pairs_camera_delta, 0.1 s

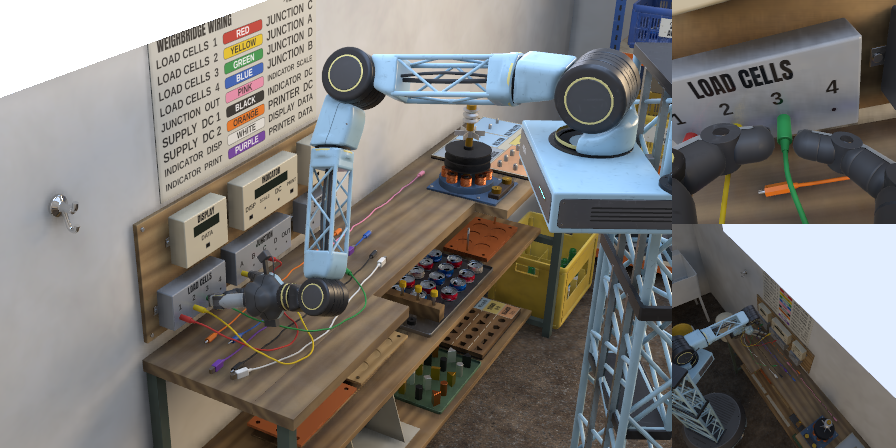R -258 163 2193, -84 3 55, 54 -11 83, 13, tips 0 -19 158, 30 116 165, 0 17 160, -30 123 159. Base. Camera 2041, 1 -89 -45

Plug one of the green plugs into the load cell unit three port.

position x=+32 y=-20 z=-3 rotation rx=-0.5 ry=+2.0 rz=-0.7 grip=-1 thumb thumb_x=+0 thumb_y=+0 thumb_z=+0 index index_x=+0 index_y=+17 index_z=-16 middle middle_x=+0 middle_y=-1 middle_z=+1 ring ring_x=+0 ring_y=+0 ring_z=+0 | base forward=+0 left=+0 turn_left=-0.1
